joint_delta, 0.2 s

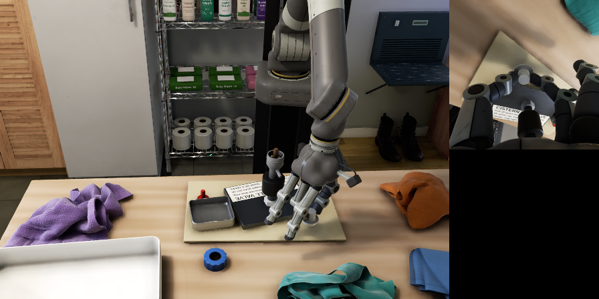R joints -8 35 -1 96 -17 56 40, 640 56 73, 2 -3 -100, 68 -73 4, 17, tips 0 -21 175, 30 96 176, 0 18 177, -30 102 174. Torso joints 694. Camera 1445 -56 749, -83 -10 -54, -12 99 1

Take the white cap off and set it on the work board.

R502517499508515469519485t500527488i500500500m500459477r500505496
